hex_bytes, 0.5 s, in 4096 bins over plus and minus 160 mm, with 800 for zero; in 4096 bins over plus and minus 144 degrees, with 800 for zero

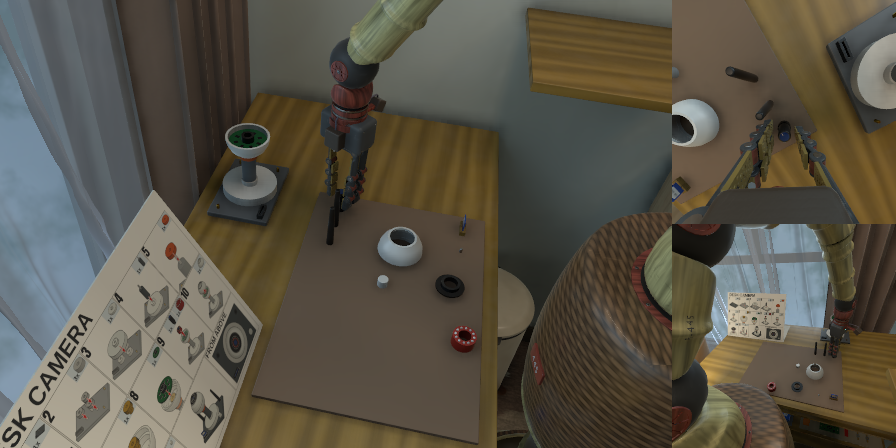R 61 775 900, 0 100 0, -77 0 63, 34. Camera 829, 4 69 72, 100 -6 0

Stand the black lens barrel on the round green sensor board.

800800800800800800F1D
